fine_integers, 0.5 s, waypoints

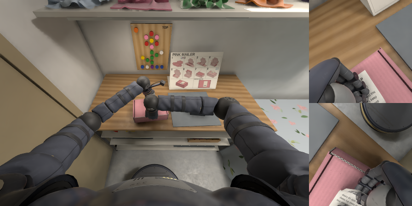R 511 1 881, 82 1 -57, -57 -1 -82, 0, tips 13 51 121, 21 62 123, 5 64 126, -13 64 122, -28 70 109. L 567 3 867, -36 -20 -91, -93 2 36, 0, tips 15 -41 123, 22 -51 125, 4 -48 124, -12 -47 122, -27 -50 110. Base. Head 0 53. Camera 124 0 1449, 61 0 -80, 0 -100 0
51080,91,88129,-16529,16267,-8472,0,1283,5094,12093,2085,6220,12346,460,6398,12623,-1251,6406,12175,-2796,7015,10913,56747,327,86732,19486,-19120,-1627,0,1455,-4074,12348,2158,-5075,12547,407,-4787,12439,-1220,-4672,12165,-2732,-4968,10964,0,0,0,3,9194

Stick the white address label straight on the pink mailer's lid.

50704,83,88519,-16840,16592,-8136,0,1271,4849,12132,2089,6434,12366,458,6605,12632,-1251,6706,12176,-2796,7315,10913,56439,366,86248,19449,-19080,-1743,0,1555,-4474,12248,2084,-4836,12457,400,-4889,12499,-1222,-4734,12168,-2724,-4928,10957,-21,0,1,7,9192
